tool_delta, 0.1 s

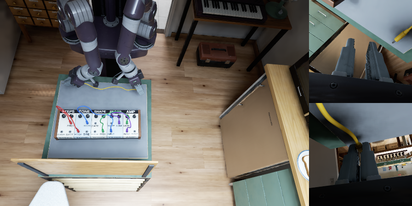R -316 1070 609, -71 70 -1, -1 -3 -100, 9. L 68 1002 553, 43 87 -26, -21 37 90, 22. Base. Camera 1111, 12 89 43, 99 -14 0

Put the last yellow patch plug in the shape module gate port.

R495506491497509507491 L499508501497494506500
